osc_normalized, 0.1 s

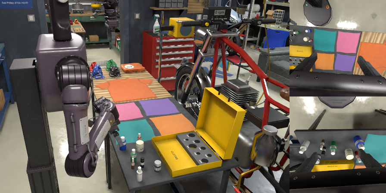R 258 -18 159, 34 4 -94, -9 100 1, 110. L 324 403 558, 0 0 -100, 0 100 0, 110. Base. Camera 35 -1091 897, 29 86 -42, 95 -31 2

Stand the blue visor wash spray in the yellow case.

[0.000, 0.007, 0.000, 0.000, 0.000, 0.000, -1.00, 0.001, 0.010, -0.003, 0.000, 0.000, 0.000, -1.00, 0.074, 0.114, -0.003]
